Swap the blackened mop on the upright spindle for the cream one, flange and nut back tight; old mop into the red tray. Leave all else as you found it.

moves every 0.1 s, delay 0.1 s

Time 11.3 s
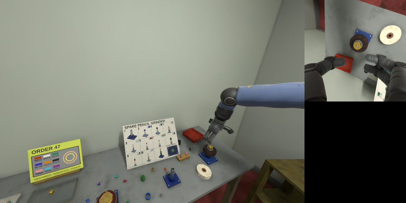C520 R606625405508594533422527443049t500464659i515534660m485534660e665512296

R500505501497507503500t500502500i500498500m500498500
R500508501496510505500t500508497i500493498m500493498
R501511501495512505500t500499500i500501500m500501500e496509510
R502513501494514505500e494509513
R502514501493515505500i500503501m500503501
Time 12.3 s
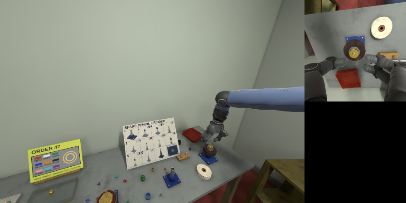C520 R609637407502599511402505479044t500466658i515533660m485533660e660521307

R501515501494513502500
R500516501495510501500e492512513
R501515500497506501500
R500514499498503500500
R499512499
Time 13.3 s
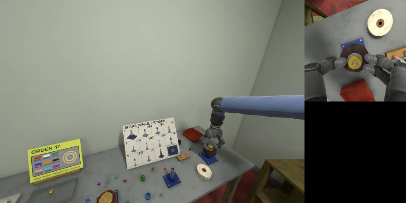C520 R610651407500600500400500500044t500466658i515533660m485533660e657529314

Rt500507500i500495500m500495500
hold
Ri500495500m500495500
Rt500498500i500495500m500495500
Ri500495500m500495500
Ri500495500m500495500
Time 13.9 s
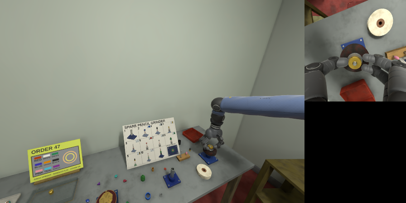C520 R610651407500600500400500500033t500471659i515527660m485527660e657529314

Ri500495500m500495500
R499499499i500495500m500495500
Ri500495500m500495500
Ri500495500m500499500
Ri500495500m500501500
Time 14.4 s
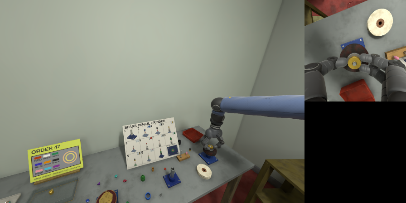C520 R610651407500600500400500500028t500469659i515519660m485520660e657529314

Ri500495500
Rt500510498i500496498m500494498
Rt500516494i500491495m500489495
Rt500520491i500487492m500485493
Rt500515492i500489493m500488494
R498498499500494500500t500513494i500490495m500489495
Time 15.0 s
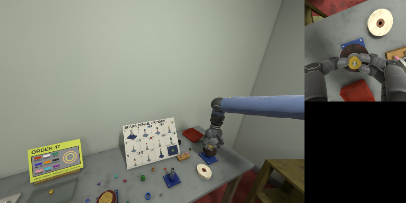C520 R610651407500600500400500500022t500473658i515516660m485519660e657529314

R499498499500483500500t500515493i500489494m500487494
R499498499500470500500t500514493e495491502
R499498499500459500500i500488494
R499498499500452500500t500517491i500486492m500486493
R499498499500450500500e492487502
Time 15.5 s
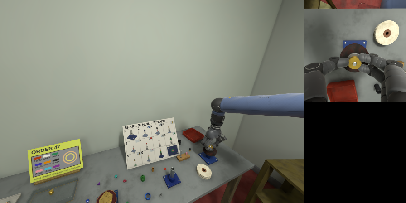C520 R610651407500600500408500460022t500473658i515517660m485519659e655526315

R498498500500450500500i500486493
R498497500500450500500
R498497499500450500500e490486503
R498498499500450500500
R498497499500450500500
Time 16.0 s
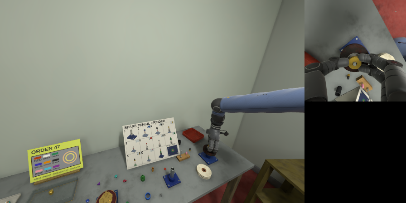C520 R611651407500600500477500403022t500474658i515516659m485519659e650517315

R497497499501449500500e487485504
R497497499501448500500
R497497499500448500500
R497497499500448500500e483485506
R497497499500448500500
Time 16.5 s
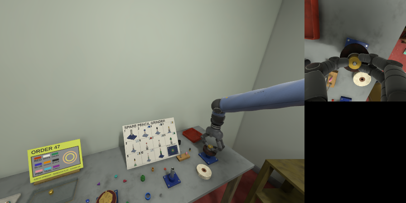C520 R611651407500600500566500425022t500474658i515517660m485519659e644508316

R497497499500448500500
R497497498500448500500
R497497498500450500500e491494503
R497497498501454500500e499502502
R497497498501462500500e507509500
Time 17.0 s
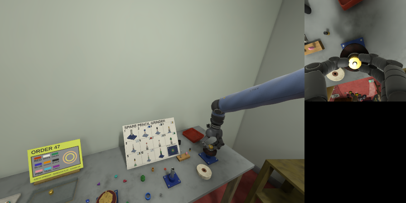C520 R611651407500600499599500512022t500474658i515517660m485519660e636500318

R498497498500471500500e511513500
R498498498500484500500
hold
hold
Rt500512494i500490495m500489495
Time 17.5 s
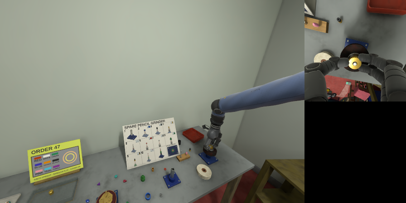C520 R611651407500600500585500553022t500474658i515517660m485519660e638502317

Rt500504499i500497499m500496499
Rt500499500i500501500m500501500
Rt500498500i500502500m500502500
Rt500498499
hold
R499499498500503500500t500496499i500504499m500504499e505509501
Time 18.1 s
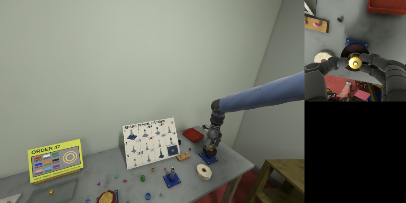C520 R611651407500600500585500553027t500472658i515520661m485522661e638502317

R499499498500513500500t500497500i500510499m500507499e512516500
R499499499500525500500t500499501i500511499m500508499
R499498500500538500500m500504500
R499498499500547500500i500502500
R498499499500551500500i500498500m500499500
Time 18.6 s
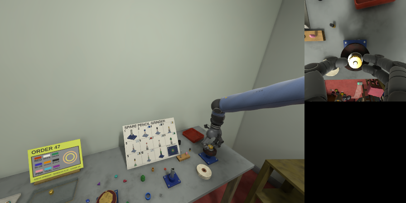C520 R611651407500600500598500521038t500469658i515530660m485530660e644508316

R499499499500552500500
R499499499500551499500e509519501
R499499500500551499500
R498499500500551500500i500500501
R499499500500551500500e509518500
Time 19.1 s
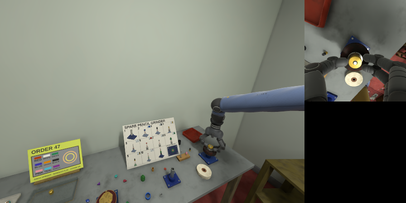C520 R610651407500600500573500432037t500470659i515529659m485529660e651517315

R499499499500551500500
R498498499500549499500
R498499499500549499500
R498499499500549500500e505515501
R499499499500549500500
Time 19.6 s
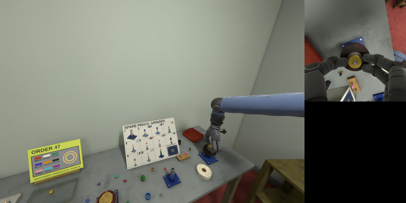C520 R610651407500600500488500401037t500470659i515529660m485529660e655527315

R499498499500549500500
R498498500500549500500
R499499500500549500500e503516502
R499499499500549500500
R499499499500548499500
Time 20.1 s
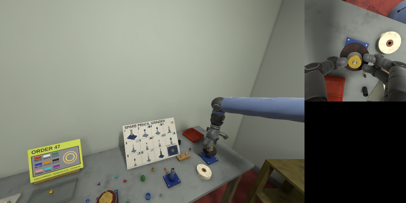C520 R610651407500600500414500449037t500470659i515529660m485529660e658534314

R499498499500548499500e502514502
R498499499500549500500
R499499499500549500500e502514502
R499499500500549500500
R498499499500549500500e501513502
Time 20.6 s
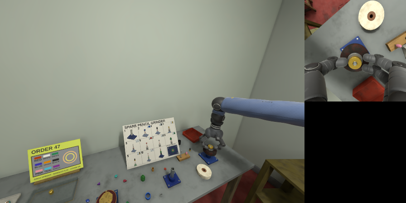C520 R611651407500600500407500537037t500470659i515529660m485529660e661541314

R498499499500549500500
R499498500500549500500
R499499499500548500500e501510501
R499498499500546499500e499504502
R499498499500546499500t500502500i500498500m500499501e499501501
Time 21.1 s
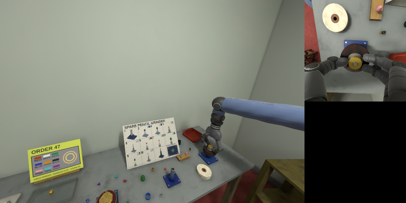C520 R610651407500600500473500596037t500470659i515529660m485529660e662546314

R499499499500540500500t500505500i500495500m500496501e498495501
R499499499500531500500i500495500m500495500e497489501
R498497500500520500500t500504500i500495500m500495500e497489501
Rt500498500i500495500m500501500
Ri500495500m500502500
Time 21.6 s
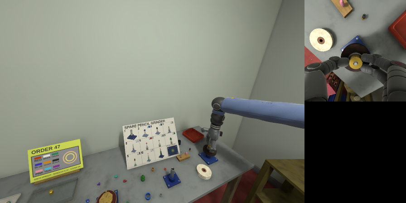C520 R610651407500600500537500593028t500474659i515524660m485525660e661542314

Ri500495500
Rt500503499i500498499m500496499
Rt500508497i500495497m500492498
Rt500511495i500493495m500490496
R499498499500493500500t500505497i500495497m500496498e497492501
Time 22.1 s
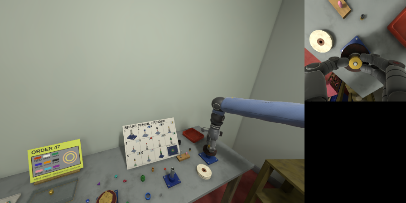C520 R610651407500600500537500593025t500474658i515521660m485523660e661542314

R499498499500482500500t500505497i500495497m500496498
R499497499501470500500t500506498i500494498e496491502
R499497499501459500500t500507497i500493497m500495498
R499497499500453500500t500509496i500492496m500493497e495489502
R499498500500451500500i500491496
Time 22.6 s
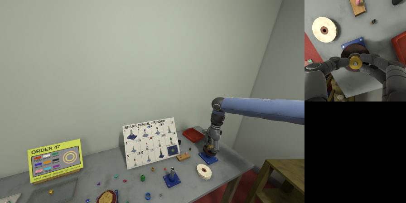C520 R610651407500600500496500600023t500475658i515520660m485522659e660537314

R499498500500451500500t500512496i500489496m500490497e494487502
R499497500500451500500t500512495m500491497
R499497500500451500500
R498498500500451500500e493489503
R498498500500451500500
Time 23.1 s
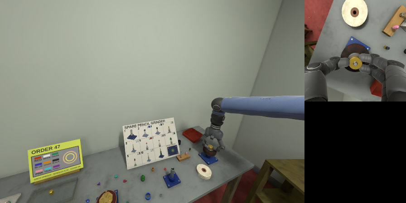C520 R611651407500600500418500558022t500475658i515519660m485521659e657530314

R498498500500450500500
R498498500500449500500e491486503
R498498500500448500500
R497498500500449500500
R497498500500449500500e489485503
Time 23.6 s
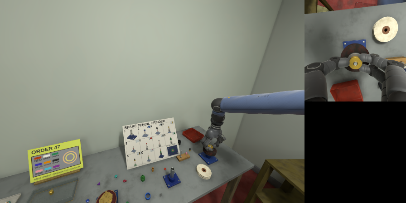C520 R611651407500600500405500468022t500475658i515519660m485521659e653521315

R497498499500449500500
R497498499500449500500
R497498499500448500500e487485504
R497498499501448500500
R497497499501448500500e484484505
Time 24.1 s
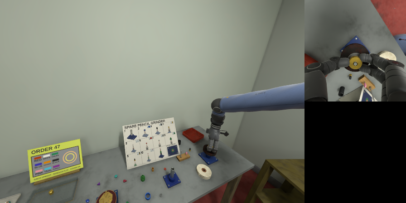C520 R611651407500600500471500404022t500475658i515519660m485520659e647512316

R497498499500448500500
R497498498500449500500
R497497498500449500500e482485505
R498498498500451500500
R497498498500452500500e490494504
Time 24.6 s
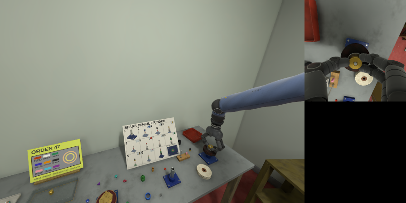C520 R611651407500600500562500422022t500475658i515519660m485521660e638502317

R498497498501453500500e499501502
R498498498501453500500e501503502
R498498498500454500500e501504502
R498498498500454500500e500504502
R499498498500456500500t500507497i500494498m500495498e503506501
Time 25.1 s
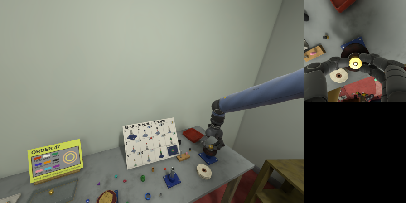C520 R611651407500600500600500499022t500475658i515519660m485521660e636500318

R499498498500463500500t500501500i500499500m500499500e508511501
R499498498500475500500t500499500i500501500m500501500e511513500
R499498498500488500500t500497500i500502500m500502500
R499499499t500497499i500503499m500503499
Rt500494500i500508499m500506499
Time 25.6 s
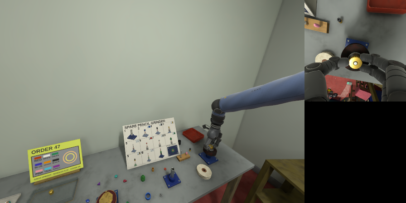C520 R610651407500600500585500553026t500473659i515522661m485522660e638502317

Rt500496500i500508499
Rt500499500i500505499m500504500
R499499499501503500500i500501500e505508501
R499499499501512500500e512515500
R499499499500524500500
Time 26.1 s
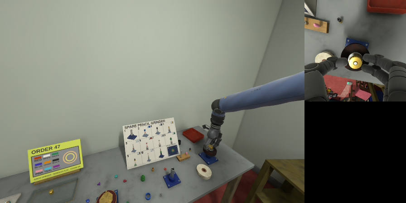C520 R611651407500600500587500549037t500470658i515529660m485528660e641504317

R499499499500537500500
R498498499500547499500
R498498499500551499500
R498498500500551500500
R498499499500551500500
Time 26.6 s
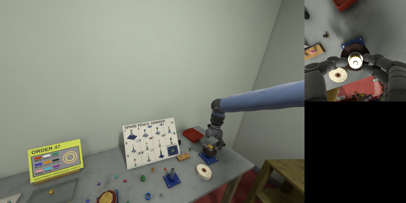C520 R611651407500600500599500483036t500470658i515529660m485528660e647512316

R499499499500551500500e510521501
R499499499500551500500
R499499500500551500500
R499499500500551500500e507518501
R499499500500550500500
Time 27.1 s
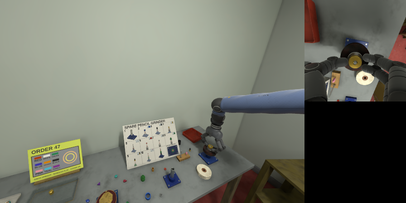C520 R611651407500600500543500410036t500470658i515529660m485528660e653522315

R498499499500549499500
R498499499500548500500e505517502
R499499499500548500500
R499498499500549500500
R498498499500549500500e503515502
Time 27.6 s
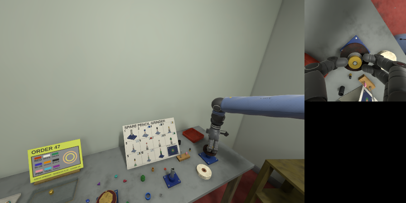C520 R611651407500600500446500416036t500470658i515529660m485528660e658531314

R499499499500549500500
R499498500500549500500
R499499499499548500500e502516503
R498499500500549500500
R498499499500549499500e502512501
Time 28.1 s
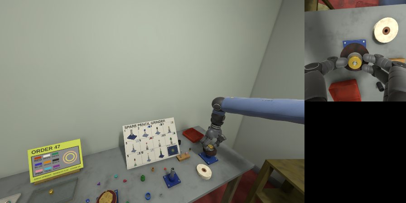C520 R611651407500600500401500483036t500470658i515529660m485528660e660537314

R499499499500549499500
R498498500500549500500
R499499499500548500500e502513501
R499499499500548500500
R498498499500549500500
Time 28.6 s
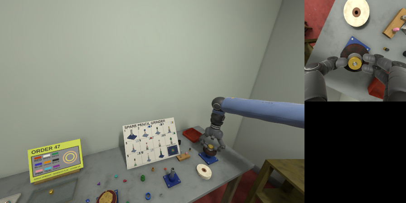C520 R611651407500600500426500568036t500470658i515529660m485528660e661543314

R499499499500548500500e501511501
R499498500500547500500e500504501
R499498499500546500500t500502500i500498500m500499500e499503502
R499498499500539500500t500506500i500495500m500496500e498498502
R499499499500532500500t500505500i500495500e496486501
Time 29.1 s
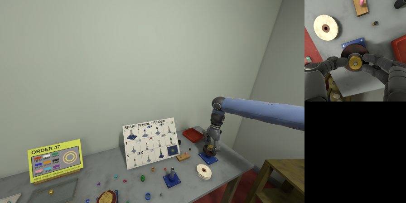C520 R610651407500600500514500599035t500471658i515528660m485528660e662546314

R499498499500520500500t500504500i500495500m500496500
Rt500498500i500495500m500496501
Ri500498500m500496501
Ri500500499m500495501
Rt500501500i500499500m500499500e498498502
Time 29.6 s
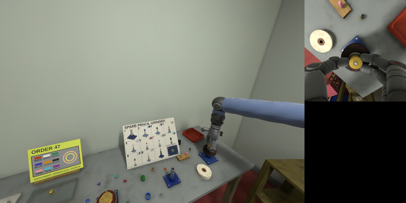C520 R611651407500600500538500593028t500473659i515522661m485523660e661542314

R498499499500492499500t500505498i500496498m500497498e496490502
R498499499500481499500t500509496i500492497m500494496
R498498499500468500500t500510496i500491497m500493497e496493502
R498498499500458500500t500508497i500492497m500493497
R499498499500453500500t500509496i500492497m500492497e495487501
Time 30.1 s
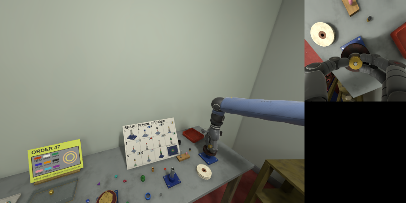C520 R611651407500600500511500599024t500475658i515521659m485521659e660538314

R498498500500451500500t500510495i500491496m500491496
R498497500500450500500
R498498499500451500500t500512495i500490496m500490496e495490502
R498498499500452500500
R498497500500451500500e493487502
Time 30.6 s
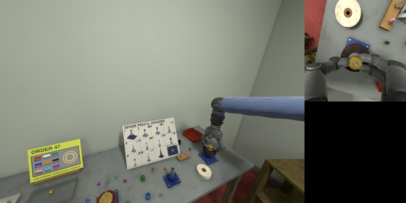C520 R610651407500600500429500570023t500475658i515520659m485520659e657531314

R498498500500451500500
R498498499500450500500e492487503
R498498499500449500500
R498497500500449500500e490485503
R498498499500449500500
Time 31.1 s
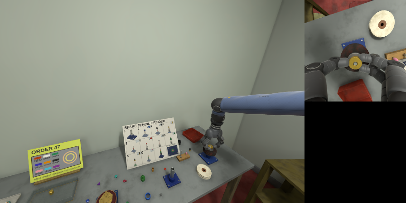C520 R611651407500600500401500485022t500475658i515519660m485520660e654523315

R497498499500449500500
R497498499500448500500e488486504
R498498499500448500500
R497497499500448500500e487484504
R498497499501449500500
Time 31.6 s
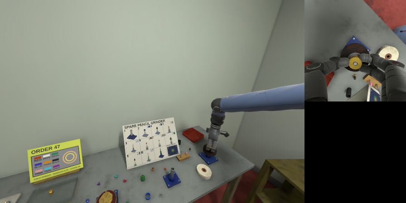C520 R611651407500600500456500410022t500475658i515519660m485520660e648513316

R497498499501449500500e486485504
R498498499500449500500
R498497499500449500500
R498497499500449500500e482485505
R498497498500451500500
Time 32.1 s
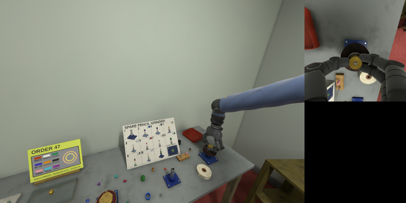C520 R611651407500600500548500412022t500475658i515519660m485520660e640504317

R498497498500453500500e490494504
R498498499501453500500e499501502
R498498498501453500500e501504502
R499497498500453500500e501504502
R499498499500454500500e500505503
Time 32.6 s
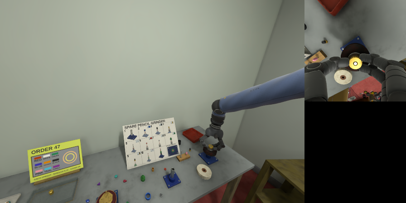C520 R611651407500600500600500491022t500475658i515520660m485520660e636500317

R498498499500457500500t500507497i500494497m500495498e503507502
R499497499501465500500t500501500i500499500m500499500e509511500
R499498499501476500500t500498500i500501500m500501500e511513500
R499498499500489499500t500497500i500502500m500502500
Rt500497499i500503499m500504499
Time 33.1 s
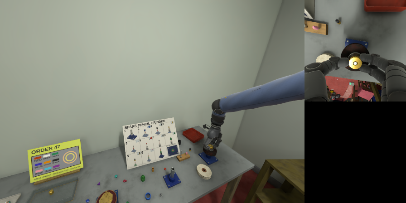C520 R611651407500600500585500552026t500473659i515521661m485521661e638502317

R498499499500500500500t500495500i500507499m500507499
Rt500497500i500508500m500508500
Rt500499500i500505500m500505500
Rt500501500m500501500
R499498500500504500500e506510501
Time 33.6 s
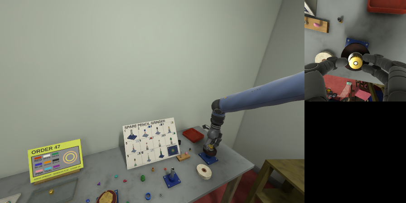C520 R611651407500600500585500553038t500469659i515529660m485529660e639502317

R499498500500514500500e512516500
R499499499500527500500
R499499499500540499500
R498499499500548499500
R498499499500551500500
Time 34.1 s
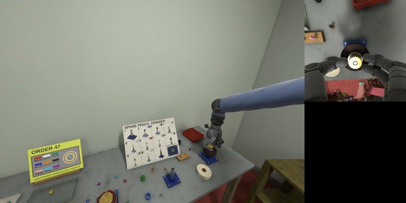C520 R610651407500600500600500508037t500470659i515529660m485529660e645510316

R499498499500552500500
R499499499500551500500e511520500
R499499499500551500500
R499499499500551500500
R499498500500551499500e508519501
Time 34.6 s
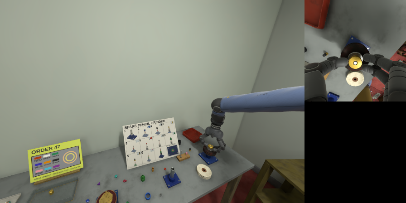C520 R610651407500600500571500430037t500470659i515529660m485529660e651518315

R499499499500551500500
R498499500500550500500e506516501
R499499499500549500500
R498498500500549500500
R499499499499549500500
